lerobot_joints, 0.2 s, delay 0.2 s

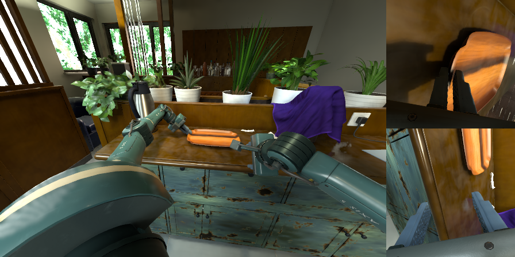R joints 83 -7 -76 87 -135 68 -44, 473 239 953, 53 57 -63, 41 48 78, 60. L joints 72 67 -57 24 -61 84 -5, 503 647 871, 60 -43 -68, 43 -54 72, 9. Torso joints 271. Head 52 25. Camera 86 72 1232, 56 71 -42, 79 -61 0
{"right_j1.pos": 82.9, "right_j2.pos": -7.3, "right_j3.pos": -76.0, "right_j4.pos": 86.6, "right_j5.pos": -134.6, "right_j6.pos": 68.1, "right_j7.pos": -43.9, "right_grip.pos": 55, "left_j1.pos": 72.3, "left_j2.pos": 67.4, "left_j3.pos": -56.7, "left_j4.pos": 24.0, "left_j5.pos": -61.2, "left_j6.pos": 83.7, "left_j7.pos": -4.6, "left_grip.pos": 8, "t1.pos": 270.7, "pan.pos": 52.1, "tilt.pos": 25.1}

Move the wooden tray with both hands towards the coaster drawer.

{"right_j1.pos": 82.9, "right_j2.pos": -7.4, "right_j3.pos": -76.1, "right_j4.pos": 86.5, "right_j5.pos": -134.6, "right_j6.pos": 68.1, "right_j7.pos": -43.9, "right_grip.pos": 55, "left_j1.pos": 72.6, "left_j2.pos": 67.7, "left_j3.pos": -56.8, "left_j4.pos": 24.4, "left_j5.pos": -61.4, "left_j6.pos": 83.6, "left_j7.pos": -3.8, "left_grip.pos": 19, "t1.pos": 270.6, "pan.pos": 52.0, "tilt.pos": 25.1}
